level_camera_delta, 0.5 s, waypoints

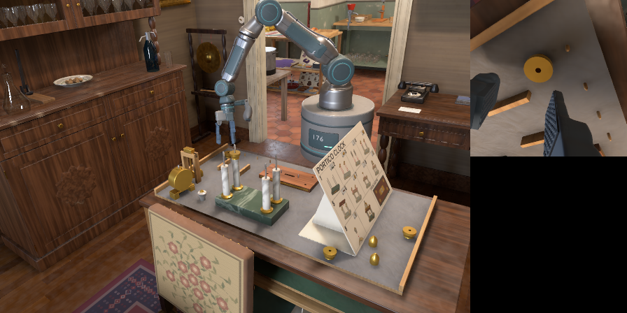R -58 701 1535, 7 95 -30, 98 -1 18, 52. Base. Camera 796, -3 45 89, 100 6 0

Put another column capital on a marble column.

R498508514501500501500 B500500500
